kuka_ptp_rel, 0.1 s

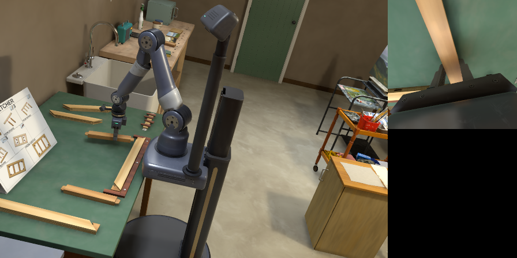R joints 16 35 118 0 26 -26, 358 -87 51, 0 0 -100, 17 -98 0, 35. Torso joints 538. Base. Camera -11 1493 1002, -1 -89 -46, -98 -9 20

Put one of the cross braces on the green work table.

PTP_REL {A1 -3.08, A2 -0.08, A3 0.59, A4 -0.11, A5 -0.75, A6 6.06}
GRIP(0.0)
